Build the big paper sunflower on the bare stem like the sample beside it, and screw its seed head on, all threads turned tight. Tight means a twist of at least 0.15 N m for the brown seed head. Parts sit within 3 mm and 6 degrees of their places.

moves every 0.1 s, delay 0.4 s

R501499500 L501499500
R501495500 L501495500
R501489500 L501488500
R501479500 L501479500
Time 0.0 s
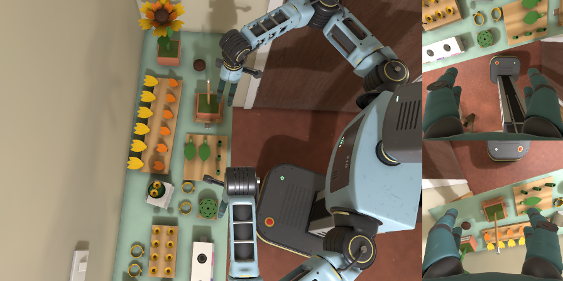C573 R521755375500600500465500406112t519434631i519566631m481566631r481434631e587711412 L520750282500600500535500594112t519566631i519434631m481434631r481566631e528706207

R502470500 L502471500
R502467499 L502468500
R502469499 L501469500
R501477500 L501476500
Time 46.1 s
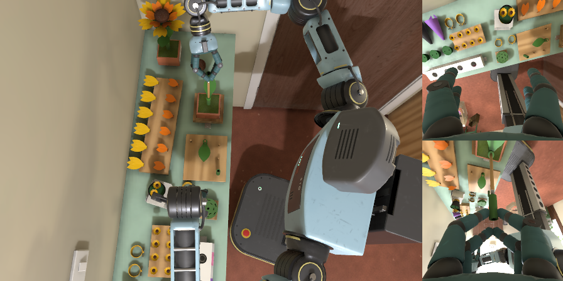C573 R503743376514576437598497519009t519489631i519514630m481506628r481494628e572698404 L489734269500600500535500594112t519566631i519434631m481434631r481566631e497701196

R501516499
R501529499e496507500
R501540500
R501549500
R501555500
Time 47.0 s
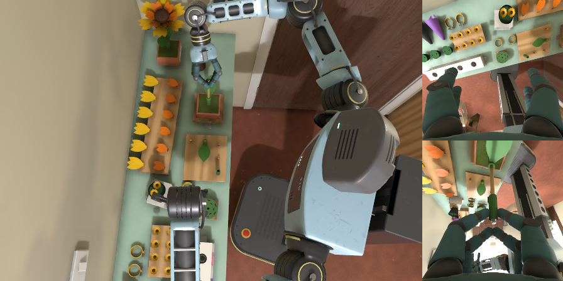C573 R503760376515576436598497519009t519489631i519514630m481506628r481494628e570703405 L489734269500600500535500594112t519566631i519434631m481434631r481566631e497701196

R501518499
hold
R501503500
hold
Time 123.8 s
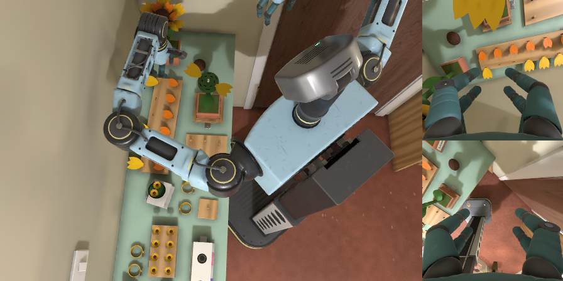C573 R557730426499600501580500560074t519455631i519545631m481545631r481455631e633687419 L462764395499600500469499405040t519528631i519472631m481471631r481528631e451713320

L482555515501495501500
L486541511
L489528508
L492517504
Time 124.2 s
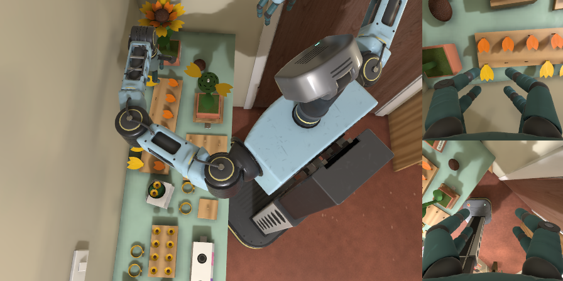C573 R557731426499600501580500560074t519455631i519545631m481545631r481455631e633687419 L452788402500600499483499402040t519528631i519472631m481471631r481528631e457722328

L496509502
L498504500
hold
hold
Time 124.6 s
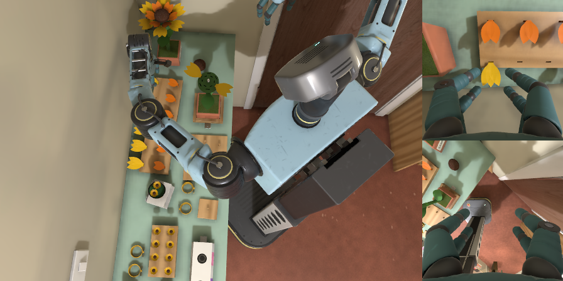C573 R557731426499600501580500560074t519455631i519545631m481545631r481455631e633687419 L447801406500600499486499401040t519528631i519472631m481471631r481528631e465727334

hold
hold
hold
hold
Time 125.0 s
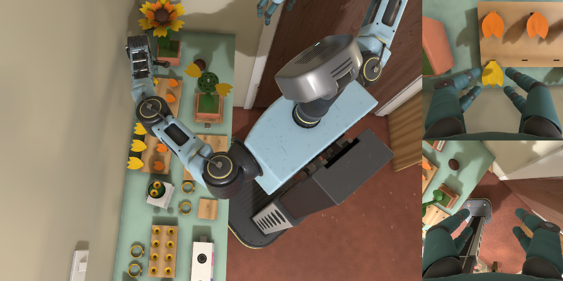C573 R557731426499600501580500560074t519455631i519545631m481545631r481455631e633687419 L446803407499600500486500401040t519528631i519472631m481471631r481528631e466728335

hold
L501505498t500502500i500498500m500498500r500502500
L501511498
L501515498t500502500i500498500
L501514498
L500510498
L500506498
L501502499500499500500
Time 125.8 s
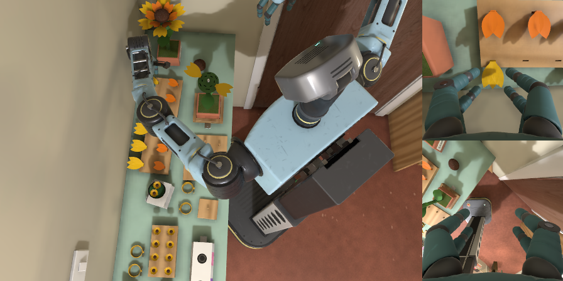C573 R557731426499600501580500560074t519455631i519545631m481545631r481455631e633687419 L446805407499600500486500401043t519530631i519471631m481470631r481530631e467729336

hold
L501499498
hold
hold
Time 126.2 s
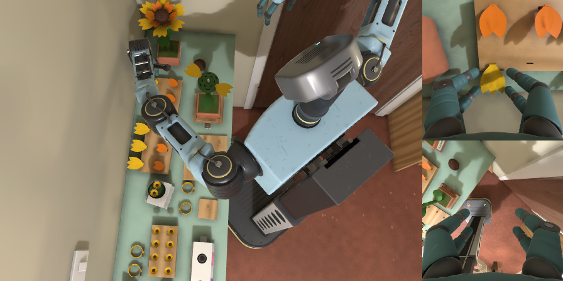C573 R557731426499600501580500560074t519455631i519545631m481545631r481455631e633687419 L446809407499600500486500401044t519530631i519470631m481470631r481530631e470730337

hold
hold
hold
hold
L500499497
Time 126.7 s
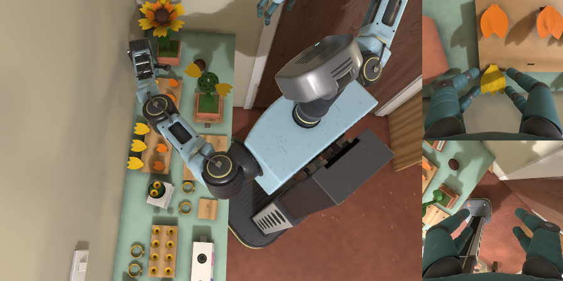C573 R557731426499600501580500560074t519455631i519545631m481545631r481455631e633687419 L446809407499600499486499401044t519530631i519470631m481470631r481530631e470730337

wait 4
Lt500495500i500505500m500505500r500495500
hold
L500499497t500499500i500501500m500501500r500499500
Lt500498499i500503499m500503499r500497499
Lt500498499m500503499r500496499
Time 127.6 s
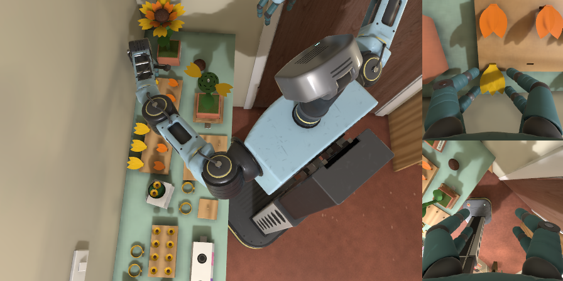C573 R557731426499600501580500560074t519455631i519545631m481545631r481455631e633687419 L446809407499600499487499401044t519530631i519470631m481470631r481530631e469730337

Li500503500
L501499498m500503500
hold
L501495498
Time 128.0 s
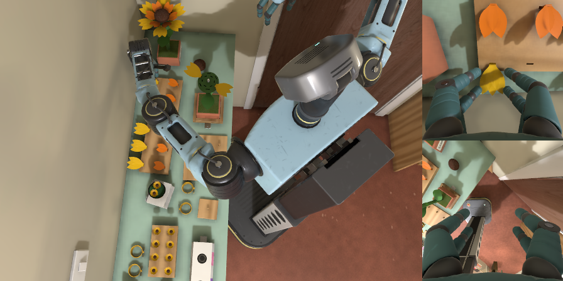C573 R557731426499600501580500560074t519455631i519545631m481545631r481455631e633687419 L446809406499600499487499401036t519526631i519474630m481473631r481527631e469730337

L500490498i500499500m500501500r500499500
L500483498500501500500m500502500
L500477497500502500500t500500501
L502469495500505500500
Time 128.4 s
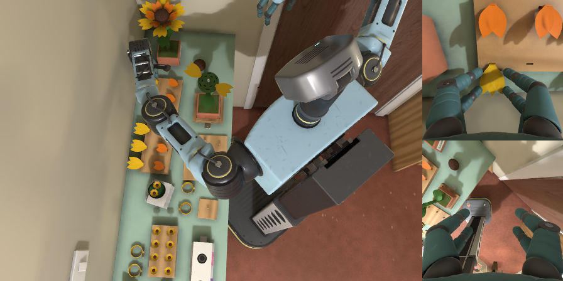C573 R557731426499600501580500560074t519455631i519545631m481545631r481455631e633687419 L446809406499600499487499401032t519525630i519476631m481474631r481526631e469730337

L506459492500511500500e478481483
L512450487500519499500m500502500r500498500e473475478
L518441483500528499500m500503500
L524436480500535499500
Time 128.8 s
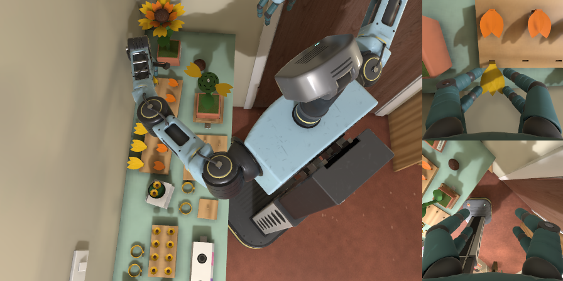C573 R557731426499600501580500560074t519455631i519545631m481545631r481455631e633687419 L446802406499600500484499401033t519525631i519475631m481474631r481526631e465728334

L528433478499540499500
L531433478499542499500
L533434478499542499500m500503499r500497500
L536435479499542499500
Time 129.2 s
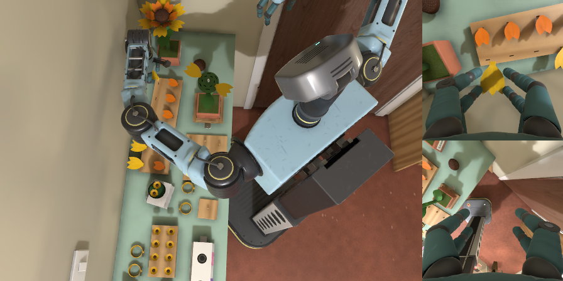C573 R557731426499600501580500560074t519455631i519545631m481545631r481455631e633687419 L451784402499600500459500409034t519525631i519475631m481474632r481526631e455719325

Re498500501 L539437479499542499500e495473493
L543439479499543500500
L545442480499544500500r500496499
L548446481499545500500
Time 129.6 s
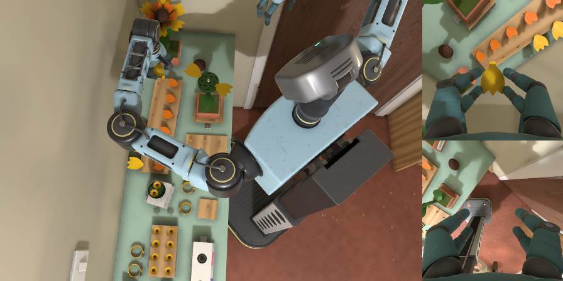C573 R557731426499600501580500560074t519455631i519545631m481545631r481455631e633687419 L462762395499600501422500438034t519525631i519475631m481475631r481526632e450711319

L551450483499547499500e507476510
L554456485498549499500r500496499e510471512
L556463487498552499500e513465513
L557474490499554499500e515471516
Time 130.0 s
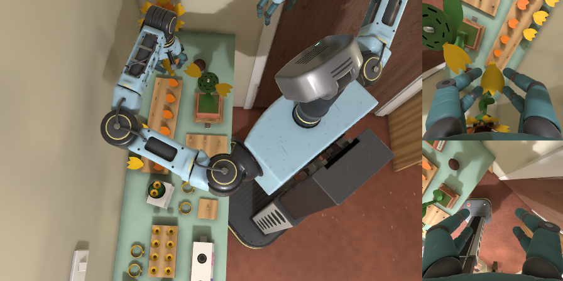C573 R557730426499600501580500560074t519455631i519545631m481545631r481455631e633687419 L476743388499600501402499482034t519525631i519475631m481475631r481526631e450703318

L555485493499556499500e517482521
L552498496499555499500
L547509498499550500500
L540521500500540500500
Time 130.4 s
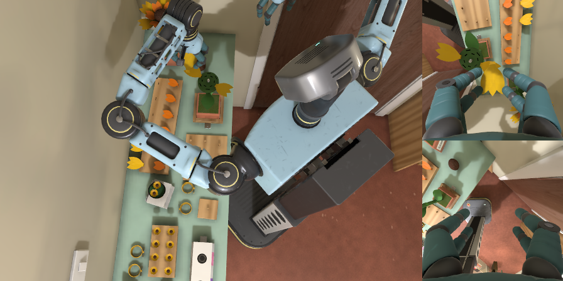C573 R557731426499600501580500560074t519455631i519545631m481545631r481455631e633687419 L493730384499600500408499538034t519525631i519475631m481475631r481525631e453693321

L533532501500529499500m500503499
L523537501500518499500
L514535500
L507528499
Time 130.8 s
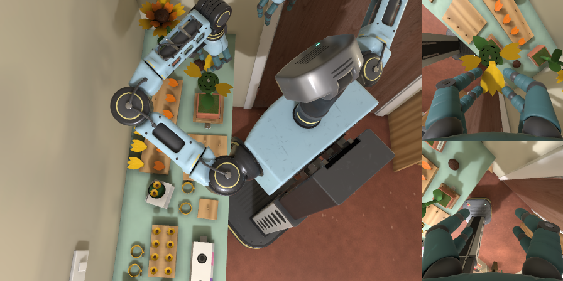C573 R557731426499600501580500560074t519455631i519545631m481545631r481455631e633687419 L509732383499600500444499583034t519525631i519475631m481475631r481525631e459692329

L503520499e499508501
L501513499e499504500
L500507499e499501499
hold
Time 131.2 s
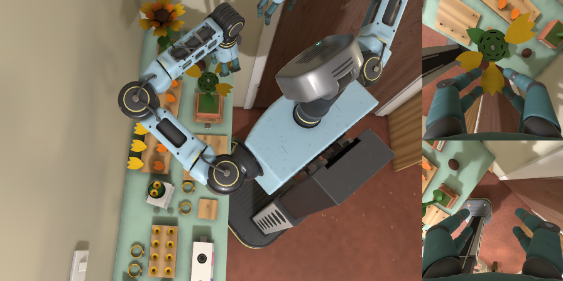C573 R557731426499600501580500560074t519455631i519545631m481545631r481455631e633687419 L516743384499600499458500591034t519525631i519475631m481475631r481525631e460698333

Lr500496499
hold
hold
hold
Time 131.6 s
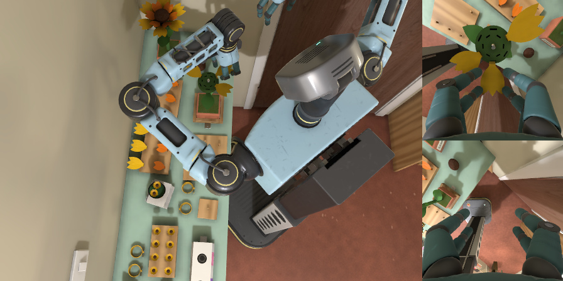C573 R557731426499600501580500560074t519455631i519545631m481545631r481455631e633687419 L516747384499600500458500591034t519525631i519475631m481475631r481525631e460699333

hold
hold
Lr500497499
hold
Lm500504500
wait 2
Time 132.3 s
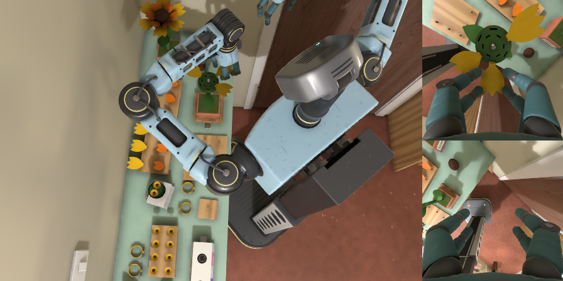C573 R557731426499600501580500560074t519455631i519545631m481545631r481455631e633687419 L516747384499600500458500591034t519525631i519475631m481475631r481525631e460699333

hold
hold
L499500499
hold
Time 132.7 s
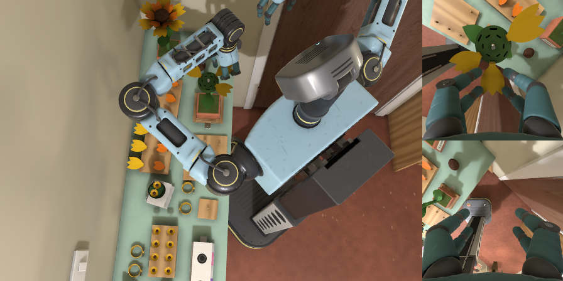C573 R557731426499600501580500560074t519455631i519545631m481545631r481455631e633687419 L516747384499600500458500591034t519525631i519475631m481475631r481525631e460699333

Lr500497500
hold
L500500498m500504499
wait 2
Lm500503499
L500501499
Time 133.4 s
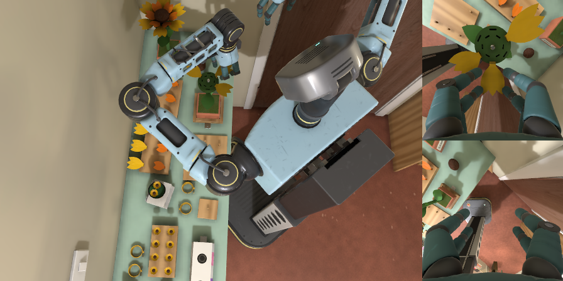C573 R557731426499600501580500560074t519455631i519545631m481545631r481455631e633687419 L516747384499600500458500591034t519525631i519475631m481475631r481525631e460699333

L500502499r500496499
L500503499m500503499
L500504498
L500505498
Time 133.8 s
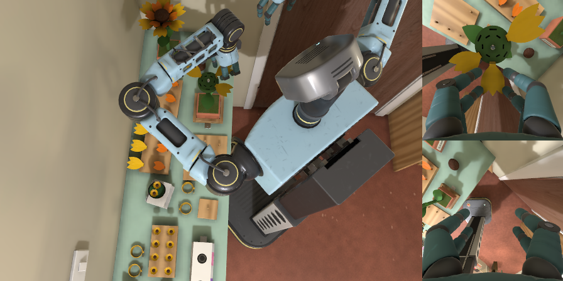C573 R557731426499600501580500560074t519455631i519545631m481545631r481455631e633687419 L516747384499600500458500591034t519525631i519475631m481475631r481525631e460699333

L500506498m500503499
L500507499499501501500
L500507499
L500507499
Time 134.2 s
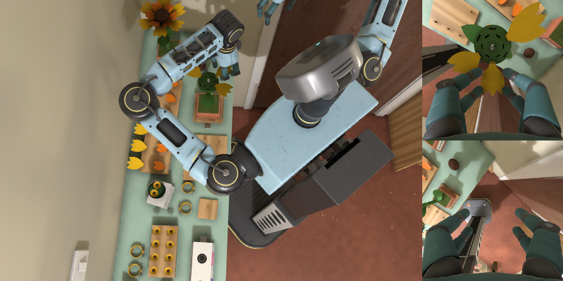C573 R557731426499600501580500560074t519455631i519545631m481545631r481455631e633687419 L516749384499600500458500591034t519525631i519475631m481475631r481525631e460700333

hold
L500503498
hold
hold
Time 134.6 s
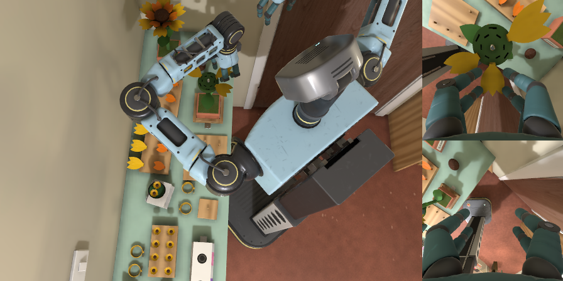C573 R557731426499600501580500560074t519455631i519545631m481545631r481455631e633687419 L516751384498600499459501591034t519525631i519475631m481475631r481525631e460701333

hold
hold
Lm500503500
hold
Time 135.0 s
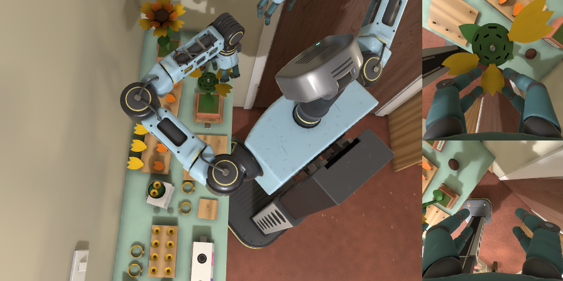C573 R557731426499600501580500560074t519455631i519545631m481545631r481455631e633687419 L516752384498600499459501591034t519525631i519475631m481475631r481525631e460701333

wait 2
Lt500504499i500496500m500499499r500500499
Lr500501499
Lt500503500m500498500r500502500
Lr500502500
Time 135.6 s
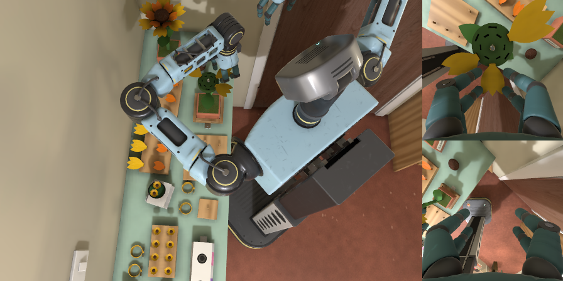C573 R557731426499600501580500560074t519455631i519545631m481545631r481455631e633687419 L516752384498600499459501591034t519525631i519475631m481475631r481525631e460701333

L500495498m500498500r500502500
L500487498m500499500r500502500
L499481497500498500500
L496479496500496500500
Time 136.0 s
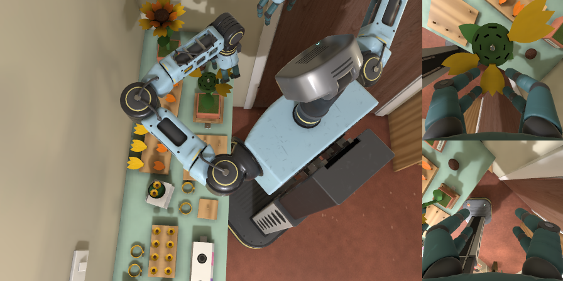C573 R557731426499600501580500560074t519455631i519545631m481545631r481455631e633687419 L516752384498600499459501591041t519528631i519472631m481473631r481527631e460701333

L491482493500490500500
L483487487500481500500
L474494482501470499500e481496474
L465500477501460499500
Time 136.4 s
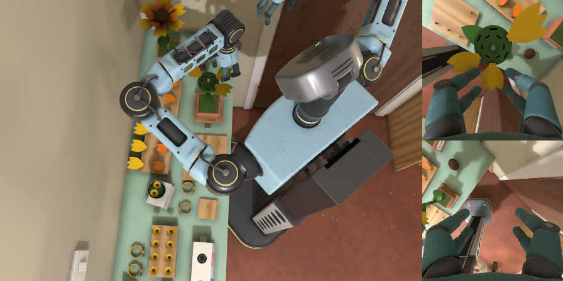C573 R557731426499600501580500560074t519455631i519545631m481545631r481455631e633687419 L516747384498600499457501590041t519528631i519471631m481472631r481528631e460699333

L458508474501453499500
L452514471501449499500
L449522471501449499500
L447527471501450500500
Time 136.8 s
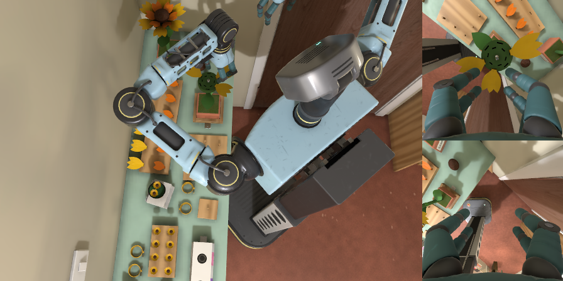C573 R557731426499600501580500560074t519455631i519545631m481545631r481455631e633687419 L508744380500600499433500574041t519528631i519471631m481472631r481528631e455698326

L446533473501451500500e484513446
L446537475502452501500
L447541477501453501500
L448544479501455501500
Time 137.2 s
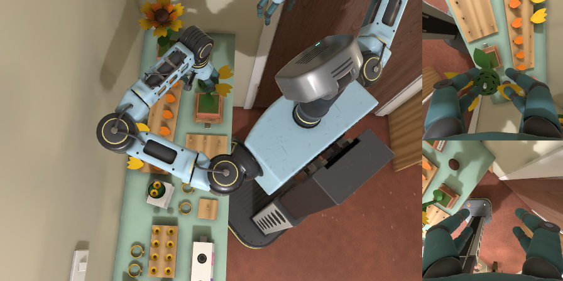C573 R557731426499600501580500560074t519455631i519545631m481545631r481455631e633687419 L492750371501600501403501526041t519528631i519471631m481472631r481528631e446702309

L449547481501455501500
L450549483501455502500
L452551485501455502500
L454553487501454502500
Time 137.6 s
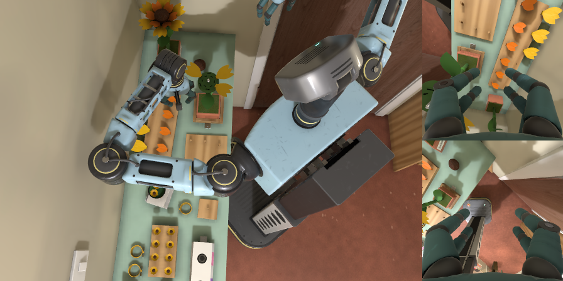C573 R557730426499600501580500560074t519455631i519545631m481545631r481455631e633687419 L474763364500600503404501472041t519528631i519471631m481472631r481528631e443707292

L457552489501455503500e502514494
L461550491501456503500e501511499
L465546493501460503500e501511503
L470540495501467502500
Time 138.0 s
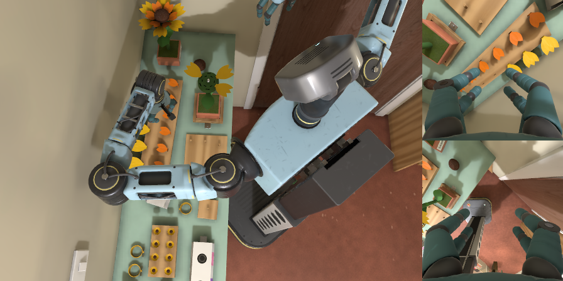C573 R557730426499600501580500560074t519455631i519545631m481545631r481455631e633687419 L457780359497600503431500428041t519528631i519471631m481472631r481528631e443713284

L476532496501476502500
L483523497501485502500
L489514498501491501500
L494507499
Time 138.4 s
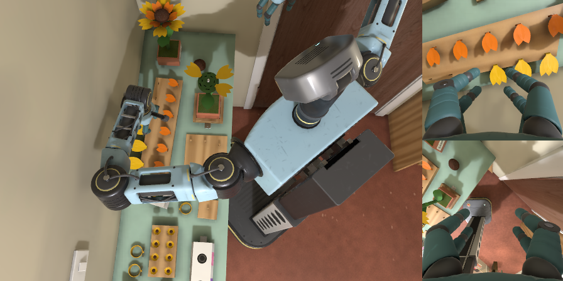C573 R557731426499600501580500560074t519455631i519545631m481545631r481455631e633687419 L445796357494600501472499404041t519528631i519471631m481472631r481528631e443717283

hold
hold
hold
L501500499
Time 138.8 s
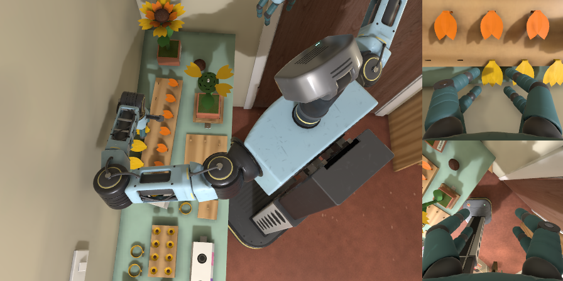C573 R557730426499600501580500560074t519455631i519545631m481545631r481455631e633687419 L440803356493600501486500401041t519528631i519471631m481472631r481528631e444719284

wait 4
L501499500
hold
hold
L501505500t500502500i500498500m500498500r500502500
L501511500499500501500
L501515500m500498500
L501515499
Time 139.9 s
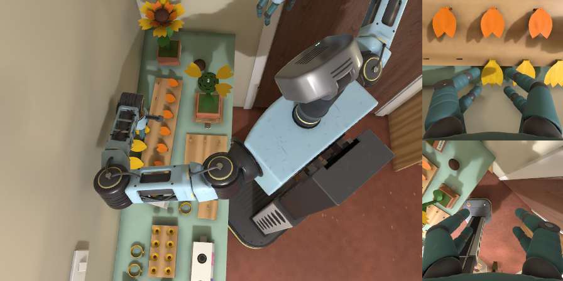C573 R557730426499600501580500560074t519455631i519545631m481545631r481455631e633687419 L439803356493600501486500401041t519528631i519471631m481472631r481528631e444719284

L501511499500500500500
L501506499
hold
L501501499
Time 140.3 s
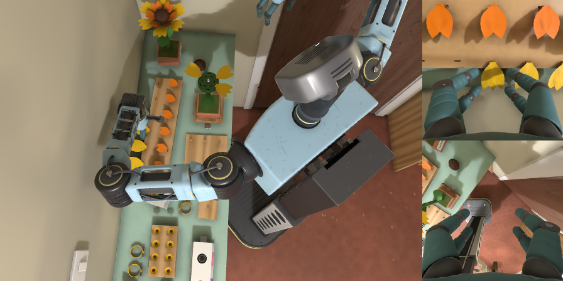C573 R557731426499600501580500560074t519455631i519545631m481545631r481455631e633687419 L439807356492600500486499401044t519530631i519470631m481470631r481530631e444721286

hold
hold
hold
Lt500495500i500504500m500505500r500496500
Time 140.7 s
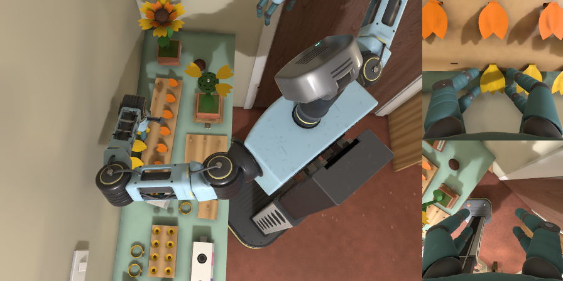C573 R557730426499600501580500560074t519455631i519545631m481545631r481455631e633687419 L440809356492600500486499401044t519530631i519470631m481470631r481530631e444721286

hold
Li500504500r500496500
hold
L501498499
L500493499
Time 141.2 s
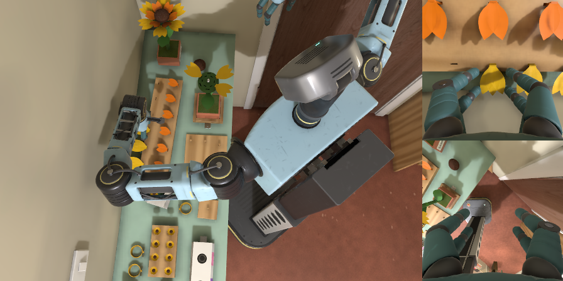C573 R557730426499600501580500560074t519455631i519545631m481545631r481455631e633687419 L440809356492600500486499401039t519527631i519472631m481473631r481528631e444721286

L500487499
L501481500500499500500
L504477501500498500500
L514473502500493500500
L525469504500489500500
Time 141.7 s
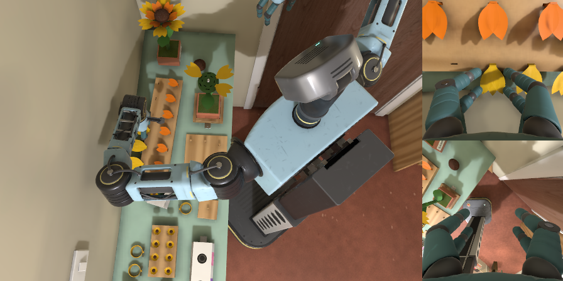C573 R557731426499600501580500560074t519455631i519545631m481545631r481455631e633687419 L440808356492600500486499401036t519525631i519474631m481474631r481527631e444721286

L538462507500485499500
L547455510500483499500e498488511
L553449513500483499500e498486518
L554445514500483499500
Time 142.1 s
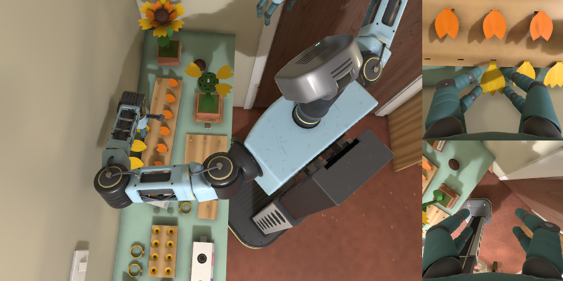C573 R557730426499600501580500560074t519455631i519545631m481545631r481455631e633687419 L442801357492600500490500400036t519525631i519474631m481474631r481527631e443718284

L553442516500484499500i500501500
L552441516500485499500r500498500
L550439518500486499500
L548439518499486500500m500502500
